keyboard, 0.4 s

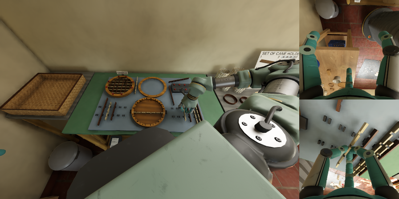R 244 595 360, -1 100 0, 100 1 -5, 1, tips 0 -11 146, 4 5 145, -7 5 145. L -515 328 11, 0 100 0, 86 0 51, 142, tips 0 82 147, 71 -41 147, -71 -41 147. Base. Head -30 53. Camera 645, 0 80 60, 100 0 0

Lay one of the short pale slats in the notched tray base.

R> a74 r14 s24 i1 e26 x1
